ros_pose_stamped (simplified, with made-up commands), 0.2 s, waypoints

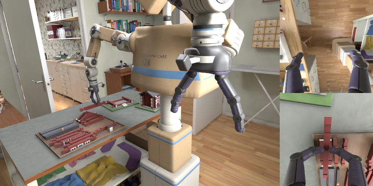R 82 -596 98, 0 0 -100, 7 100 0, 10, tips 0 -13 131, 0 13 131. L 408 391 398, 0 0 -100, 0 -100 0, 126, tips 0 75 146, 0 -74 147. Base. Camera 769 570 575, -67 -68 -30, -70 71 -5
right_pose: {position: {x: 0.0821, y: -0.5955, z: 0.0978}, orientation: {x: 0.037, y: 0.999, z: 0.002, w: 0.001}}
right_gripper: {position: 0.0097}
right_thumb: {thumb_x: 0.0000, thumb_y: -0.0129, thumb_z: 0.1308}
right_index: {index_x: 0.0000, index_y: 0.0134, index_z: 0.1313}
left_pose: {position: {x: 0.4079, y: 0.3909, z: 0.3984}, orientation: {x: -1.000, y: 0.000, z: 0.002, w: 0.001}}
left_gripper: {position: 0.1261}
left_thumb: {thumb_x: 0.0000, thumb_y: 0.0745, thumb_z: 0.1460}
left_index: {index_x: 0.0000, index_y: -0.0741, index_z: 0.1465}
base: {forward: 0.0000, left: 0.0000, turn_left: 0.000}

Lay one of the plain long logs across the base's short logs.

right_pose: {position: {x: 0.0272, y: -0.6145, z: 0.0973}, orientation: {x: 0.046, y: 0.999, z: 0.002, w: 0.001}}
right_gripper: {position: 0.0000}
right_thumb: {thumb_x: 0.0000, thumb_y: -0.0033, thumb_z: 0.1245}
right_index: {index_x: 0.0000, index_y: -0.0015, index_z: 0.1221}
left_pose: {position: {x: 0.4079, y: 0.3908, z: 0.3985}, orientation: {x: -1.000, y: 0.000, z: 0.001, w: 0.001}}
base: {forward: -0.0001, left: 0.0000, turn_left: 0.000}
